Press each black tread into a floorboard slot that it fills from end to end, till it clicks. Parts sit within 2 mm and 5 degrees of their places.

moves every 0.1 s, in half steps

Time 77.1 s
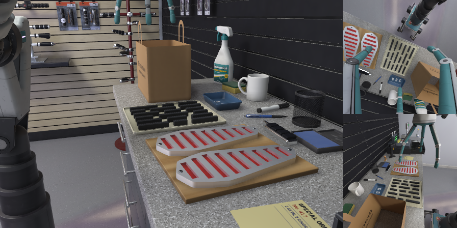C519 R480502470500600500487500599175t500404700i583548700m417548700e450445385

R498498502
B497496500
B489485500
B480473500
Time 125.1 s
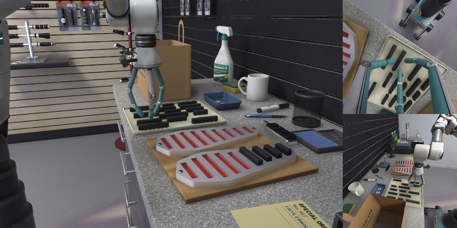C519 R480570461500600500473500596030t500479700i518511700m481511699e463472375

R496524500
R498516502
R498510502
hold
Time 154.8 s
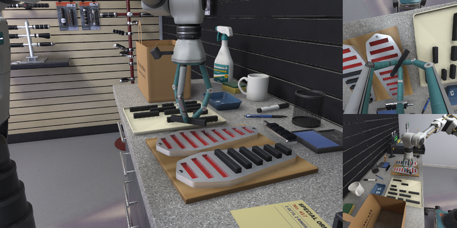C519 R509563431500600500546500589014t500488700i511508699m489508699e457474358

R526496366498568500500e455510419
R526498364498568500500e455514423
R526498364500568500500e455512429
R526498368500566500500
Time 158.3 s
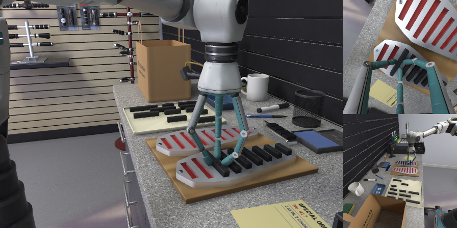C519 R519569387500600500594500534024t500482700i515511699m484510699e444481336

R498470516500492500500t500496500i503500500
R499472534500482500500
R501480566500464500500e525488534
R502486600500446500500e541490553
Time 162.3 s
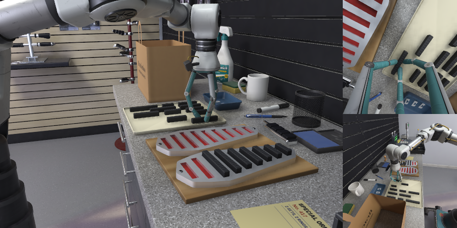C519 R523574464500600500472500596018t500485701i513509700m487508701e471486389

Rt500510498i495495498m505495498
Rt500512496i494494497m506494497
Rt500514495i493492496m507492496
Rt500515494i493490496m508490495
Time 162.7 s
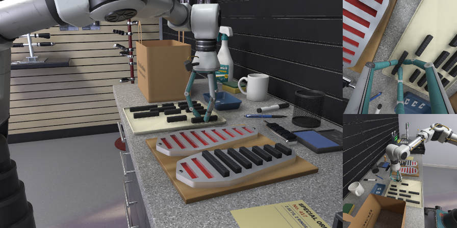C519 R523574465500600500472500596015t500488700i512509700m488509700e471486389

Rt500516493i493487495m508488495
hold
hold
hold
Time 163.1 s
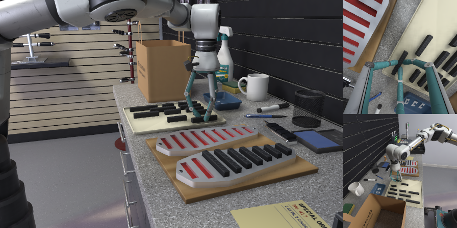C519 R523574465500600500472500596014t500488699i512508699m489508699e471486389

R496480500
R496460498500502500500
R494444488500508500500
R492440474500516500500e486468476
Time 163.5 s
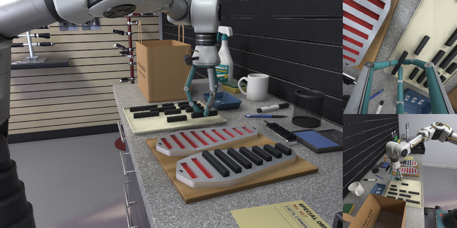C519 R523570464500600500473500596014t500488699i512508699m489508699e470484389

R489448444500532500500e483464454
R485462416500548500500
R482476390500562500500
R478488374500570502500
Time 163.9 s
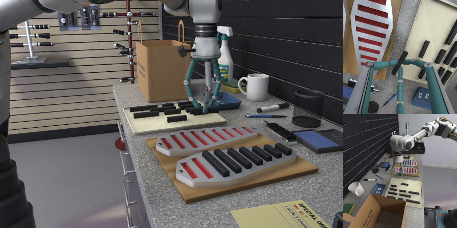C519 R521563451501600500499500600014t500488699i512508699m489508699e467479379

R478494366500574502500e458486387
R476496364500574502500e452486389
R476496362498576502500
R474498364498576500500
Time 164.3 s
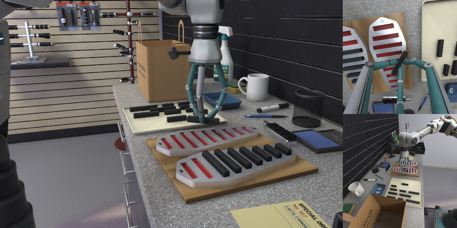C519 R518562432500600501533499594014t500488699i512508699m489508699e460476361

R476498364498576500500
R476498364500576500500e440506401
R476496364500576500500e436508405
R476498364500574502500e436512411
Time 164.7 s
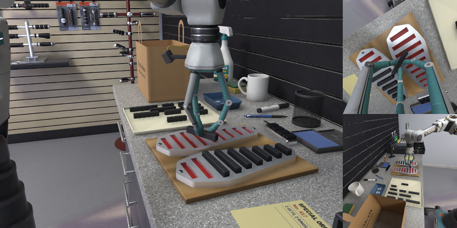C519 R515562410500600501568499573014t500488699i512508699m489508699e450477345

R478498374498570502500e437516419
R480500386498562502500e443516431
R484502410498552500500
R487508432498540500500
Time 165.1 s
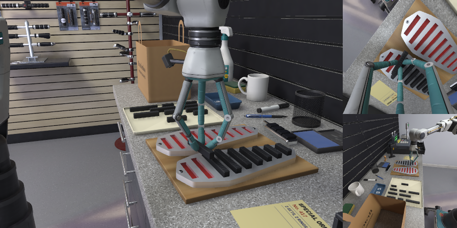C519 R512563390500600501591500542014t500488699i512508699m489508699e441479333

R491514456498526500500
R492520474498516500500
R496518486
R496512496
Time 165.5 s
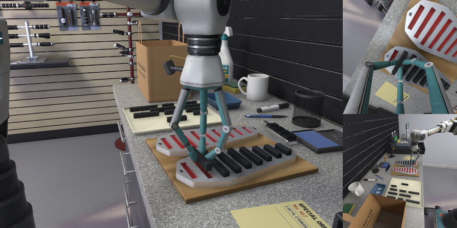C519 R511566385500600500594500533014t500488699i512508699m489508699e438481330

hold
hold
R498498502
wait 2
R504502500502502500500
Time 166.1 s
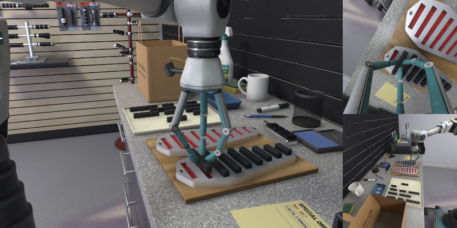C519 R511567385500600500594500533015t500488699i512508699m489508699e438481330

R508506496502504500500
R508510496
R504510498
R500508500
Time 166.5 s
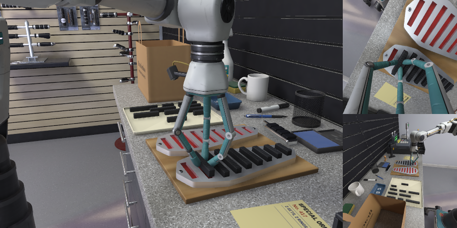C519 R512568384500600501595500532015t500488699i512508699m489508699e439482330

R498506502
hold
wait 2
R496498502
hold
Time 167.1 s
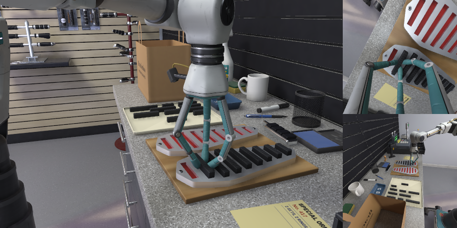C519 R512569384500600501595500532015t500488699i512508699m489508699e439483330

hold
R500496502t500501500i500499500m500499500
hold
Rt500500499i501500500m499500500
Rt500500499i501500500m499500500
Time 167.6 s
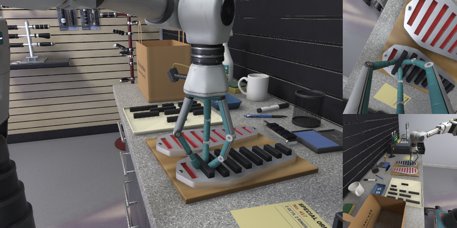C519 R513569384500600501595500532017t500485700i513509699m488509699e439483330

R498496502t500499500i501501500m498501500
R498492502t500498500i502501500m498501500
R498482502t500494500i505502500m495502500
R498472504i505502500
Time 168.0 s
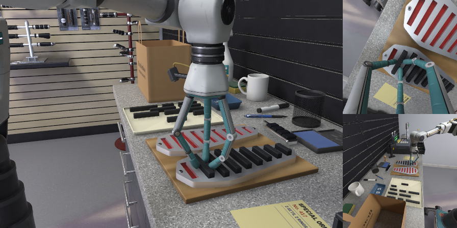C519 R513569384500600501595500532023t500482699i515510699m485510699e439482330

R498470516500494500500i503501500
R497472532500488500500e510484516
R501480564500474500500m499499500e523478532
R502486594500462500500
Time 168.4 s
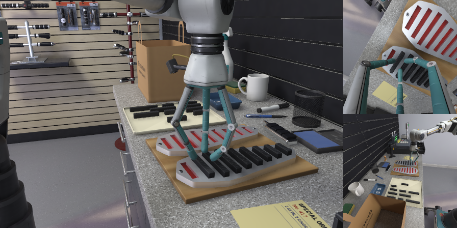C519 R513565387500600501594500535030t500479699i518511700m482511699e440480332

R502492620500452500500
R502496636500446500500
R504496644500442500500e563486585
R504496646500440498500e562488591
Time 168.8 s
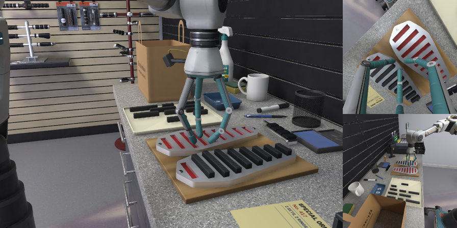C519 R513564404499600500582500557030t500479699i518511700m482510699e449477343

R503496648500440498500e560490597
R501498648502440500500e558498599
R504498648502440500500e554502601
R504498648502438500500e552508605
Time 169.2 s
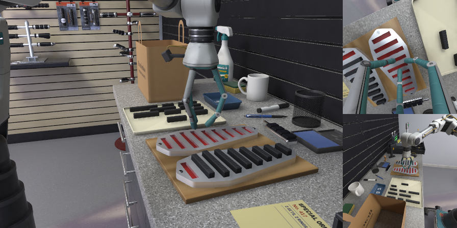C519 R515564427499600500560500580030t500479699i518511700m482510699e458475359

R504498648500438498500e546510607
R501498648500440498500e544514613
R501498648500440498500e540518617
R503498648500440500500e534520623
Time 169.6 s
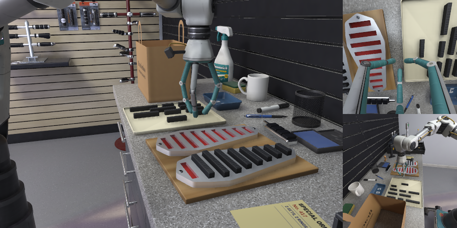C519 R516564452500600500527500596030t500479699i518511700m482510699e466477377

R503498648502440500500e530524627
R504498646502440500500e524530624
R502500636502444500500e516530618
R500502622500450498500e510530610
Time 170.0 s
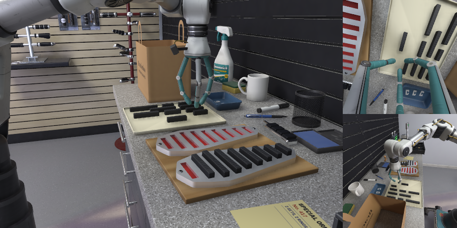C519 R517564475499600500495500600030t500479699i518511700m482510699e470480397

R500510600500460498500e506530594
R501514576500468498500e505528574
R499520550e505526548
R499522530502488498500e504520526
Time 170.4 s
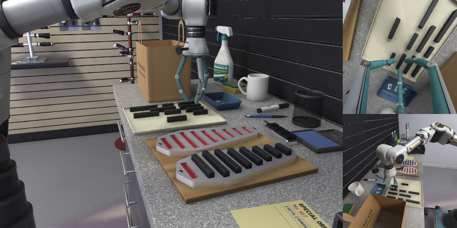C519 R517566488499600499475500597030t500479699i518511700m482510699e470484410

R498516516
R498512508500496500500
R498504504500498500500
R498500502
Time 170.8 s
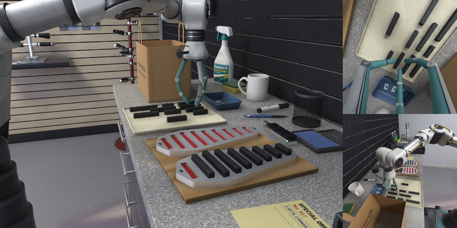C519 R517569490500600500473500596030t500479699i518511700m482510699e471485411

hold
hold
hold
R498508502
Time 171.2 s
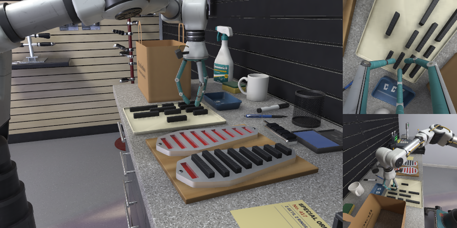C519 R517569490500600500473500596030t500479699i518511700m482510699e471485411

R498518502
R496524502
R496524502
R496516502
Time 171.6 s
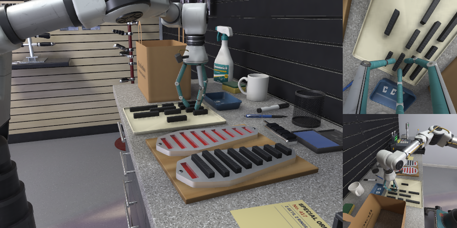C519 R517572490500600500473500596030t500479699i518511700m482510699e471487411

R498510500
hold
hold
hold
hold
